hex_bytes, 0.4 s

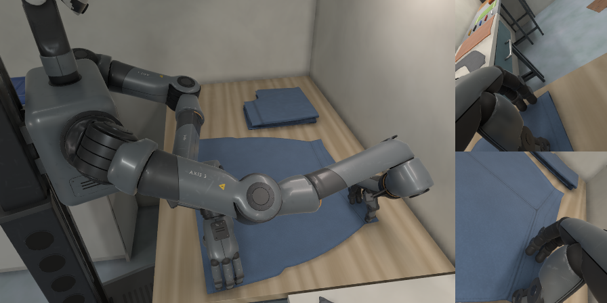R 339 686 669, 0 100 2, -19 -2 98, 52, tips 17 13 124, 27 81 125, 6 81 125, -16 81 121. L -49 684 480, 1 100 0, -29 1 96, 52, tips 17 -13 124, 27 -81 125, 6 -81 124, -16 -81 121. Base. Camera 705, -2 58 81, 100 4 0

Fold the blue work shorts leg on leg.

7FB8028408008008007628008008008008008008008008008008008008067FF85180080080075E800800800800800800800800800800800800800800800
